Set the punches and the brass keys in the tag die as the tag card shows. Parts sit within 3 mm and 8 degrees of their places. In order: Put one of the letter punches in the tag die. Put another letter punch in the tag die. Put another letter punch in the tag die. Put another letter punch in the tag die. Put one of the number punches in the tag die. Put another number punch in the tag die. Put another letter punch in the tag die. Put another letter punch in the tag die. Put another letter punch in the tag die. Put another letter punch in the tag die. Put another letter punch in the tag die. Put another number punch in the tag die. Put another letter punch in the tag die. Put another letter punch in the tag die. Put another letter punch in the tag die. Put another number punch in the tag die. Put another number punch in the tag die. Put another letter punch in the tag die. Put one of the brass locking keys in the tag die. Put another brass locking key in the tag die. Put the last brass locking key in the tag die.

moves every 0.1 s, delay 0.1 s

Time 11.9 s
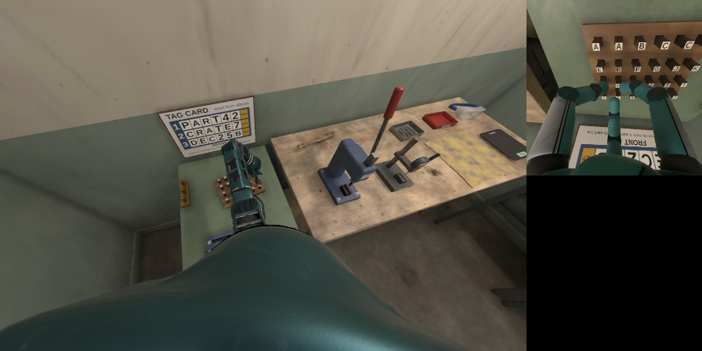C558 R491685371492598519401490507020t500481652i516509652m484509652e496628296

R493511512
R496511508500499500500
R498508504
R499506501
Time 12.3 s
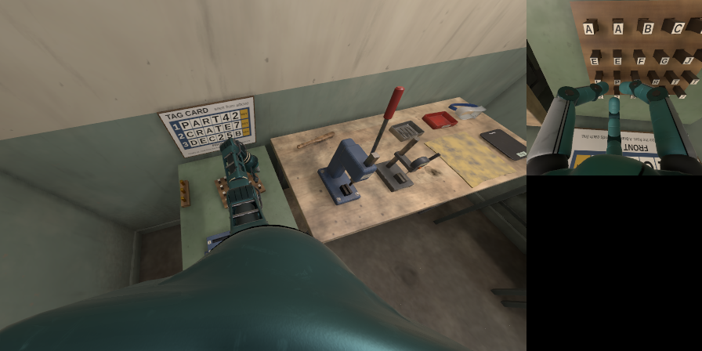C558 R488691376491598518401490505020t500481652i516509652m484509652e493620304

hold
hold
hold
hold
R499504500
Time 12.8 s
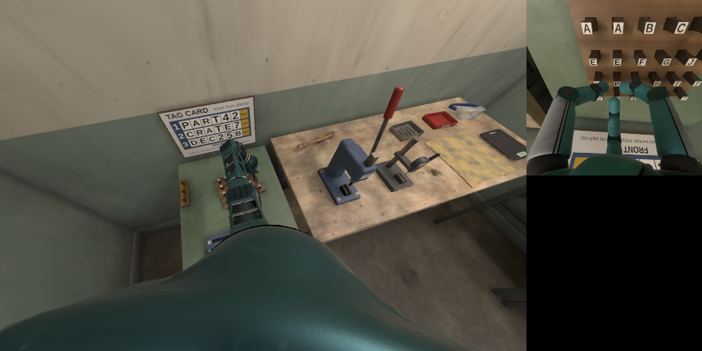C558 R487691376491598519401490505020t500481652i516509652m484509652e493620304

R497509500
R497512500
R498513500
R498511500500500501500
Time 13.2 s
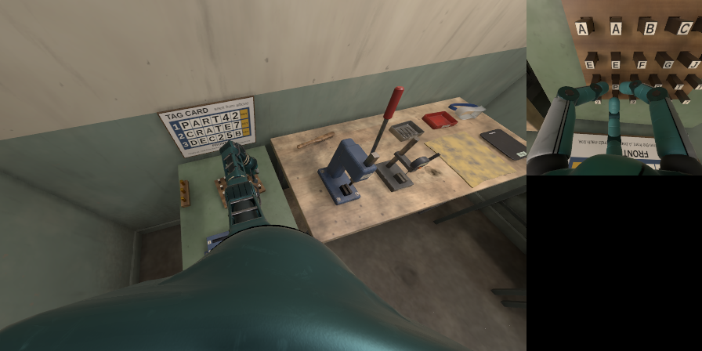C558 R487695376491598518401490505020t500481652i516509652m484509652e492617306

R499509500t500502500i498499500m502499500
R501506500t500504500i496498500m504498500
R501503500
R500502500t500504500i496498500m504498500
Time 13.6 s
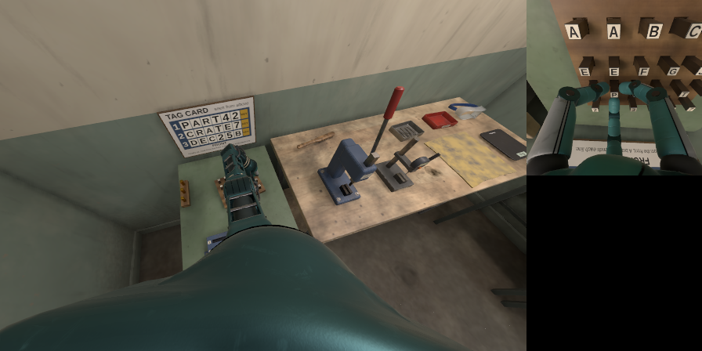C558 R486699376490598518401489505017t500483652i514508652m486508652e492615308

Rt500504500i499500500m504498500
Rt500501500i498499499m502499499
Rt500503498i493496496m506497496
R500500500t500504497i491495495m507496495
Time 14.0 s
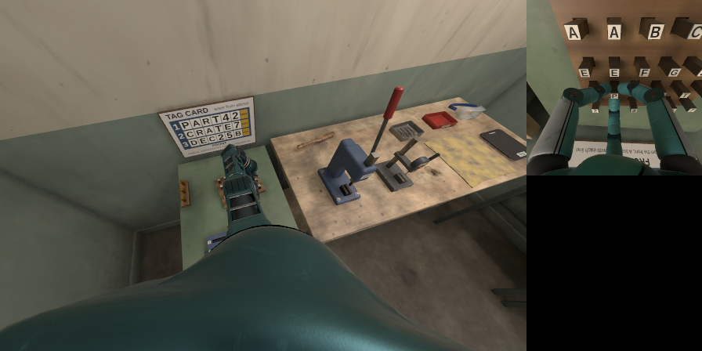C558 R486699376490598519401489505012t500486653i513508653m488507653e492615309

R500496500i493496497m506497497
R500490501t500504498i494497497m504498498
R500483500
R500476499500499500500t500503499i495497498
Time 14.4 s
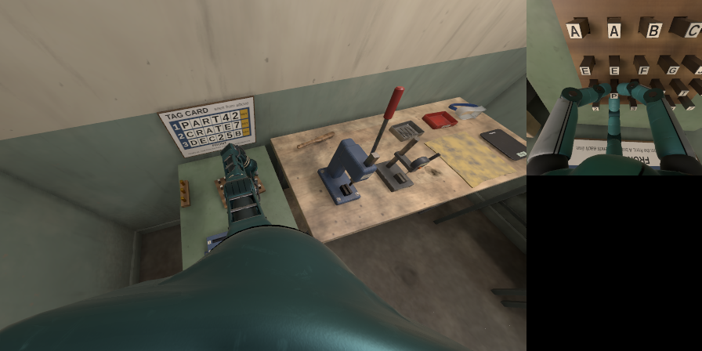C558 R486697376490598518401489505011t500485652i512507652m489506652e492616307

R499471493500495500500i495497497
R498469486500489499500t500504498i494496497
R497479472499478499500t500505498
R495489461498469499500i494496497m505497498
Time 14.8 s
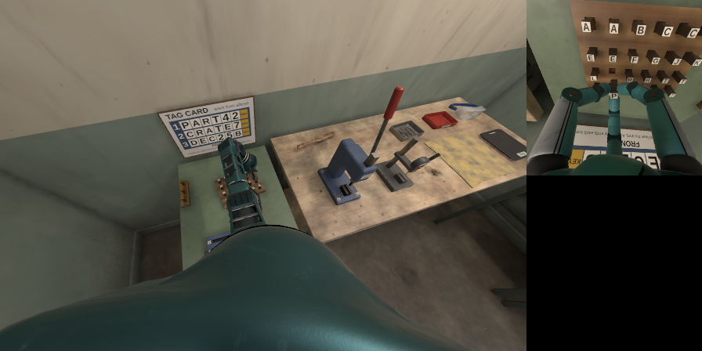C558 R486685373489598518401490497011t500485652i512507652m489506652e494624299

R495496453498463499500i494496497
R494499450499460499500i494496497
R494502449499459499500i494496497
R494502451499460499500
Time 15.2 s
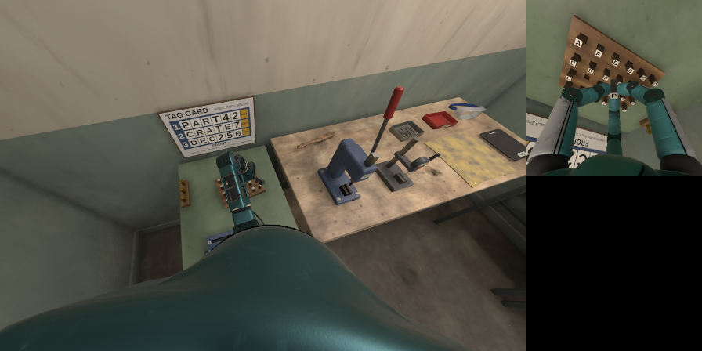C558 R483682351484598507419491441010t500486652i512507652m489506652e500641274

R494503455499463499500
R494504459500466499500
R495508464500471499500
R496512470500476499500t500504498i495496497m503498498
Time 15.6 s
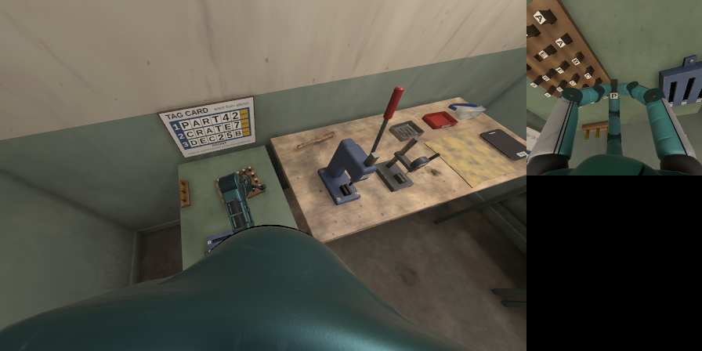C558 R481683334484599499456492410010t500486652i512507652m489506652e505645260

R497517479499483499500t500503499i496496498m502499499
R499521489499491500500i496496498
R500520496i496496498
R500517499500499501500i496496498
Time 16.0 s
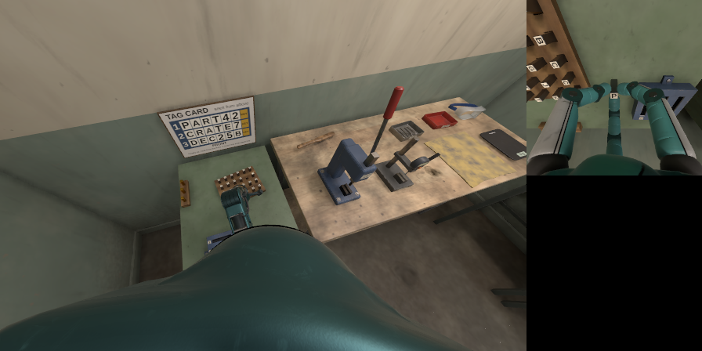C558 R480692324487599494482492402011t500485652i512507652m489507652e508646250

R500513500t500504498i496496498
R500508500i496496498
R500504500i496496498
Ri496496497
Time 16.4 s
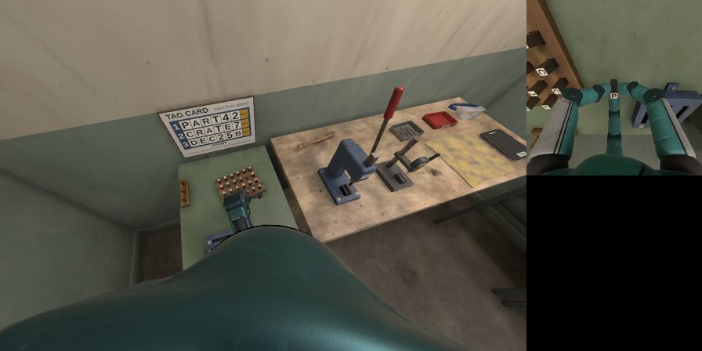C558 R480696324486599494482492402011t500485652i512507652m489507652e509646249

Ri496496497
Ri496496497
Ri496496498
R500502500500501500500i496496498
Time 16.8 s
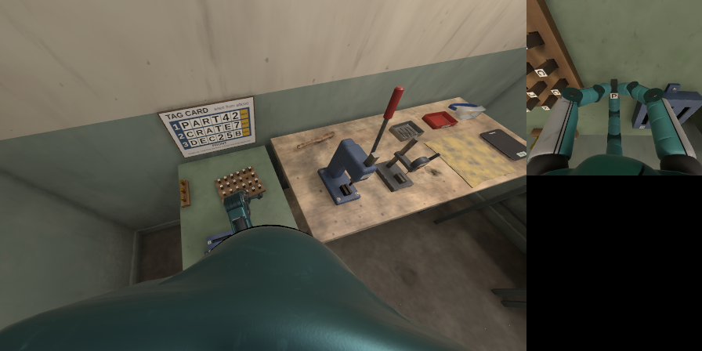C558 R480697324486599494482492402011t500486652i512507652m489507652e509646249

R500505499499501500500i496496498
R499506499499501500500i496496497
R499506501i496496497m502499499
R500505501i496496497
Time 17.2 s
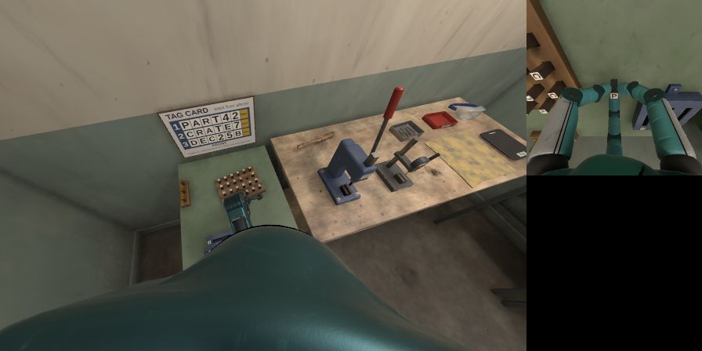C558 R479699324486599494481491402011t500486652i512507652m489507652e509646249

R500504500i496496498
R500503499i496496498
R500502499i496496498
R500501500i496495498
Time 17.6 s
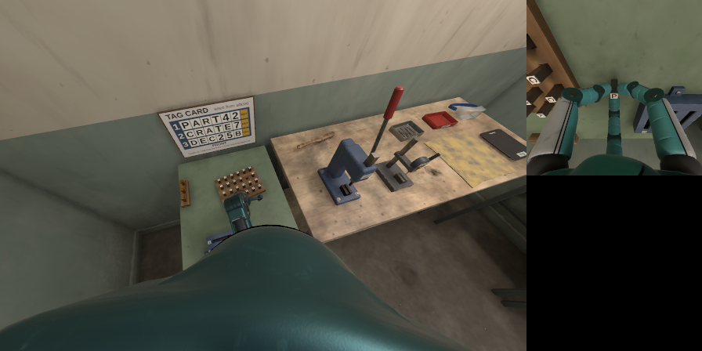C558 R479701324486599494481491402011t500486652i512507652m488507652e509646249

Ri496495498
Ri496495498
Rt500504498i496495497m503498499
Ri496495497
